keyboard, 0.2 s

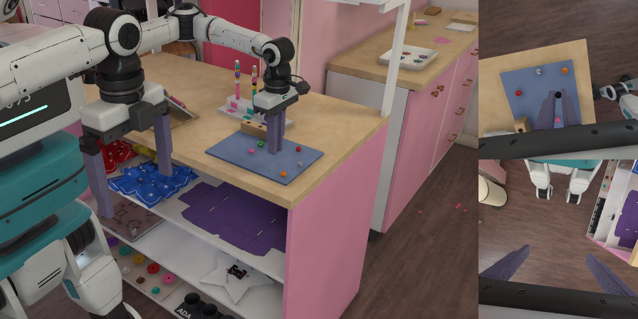R -174 430 613, 0 100 0, 55 0 84, 128. L 88 598 1029, 0 100 0, -65 0 -76, 14. Base. Camera 665, -1 52 85, 100 1 0

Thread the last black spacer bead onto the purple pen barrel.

L> d1 r22 w36 e8 x4
